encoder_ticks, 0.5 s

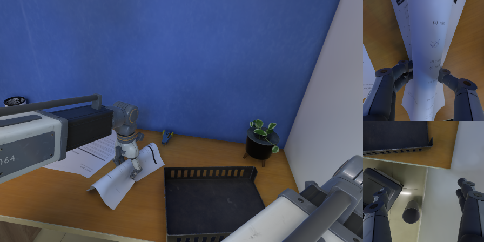R joints 19 89 21 7 -77 33, 527 -304 182, 24 4 -97, 59 -80 12, 126, tips 0 -75 146, 12 74 147, -12 74 147. L joints 9 74 138 0 -74 79, 578 256 22, -1 0 -100, -3 -100 0, 24, tips 0 24 144, 12 -17 145, -12 -17 145. Torso joints 624. Camera 131 -221 646, 73 44 -53, 56 -83 7
2263,3064,21,2125,1176,2424,126,0,-75,146,12,74,147,-12,74,147,2153,2886,138,2047,1207,2949,24,0,24,144,12,-17,145,-12,-17,145,624

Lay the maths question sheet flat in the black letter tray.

2263,3064,21,2125,1176,2424,126,0,-75,146,12,74,147,-12,74,147,2149,2942,126,2048,1151,2952,0,0,6,139,12,-1,141,-12,-1,141,624
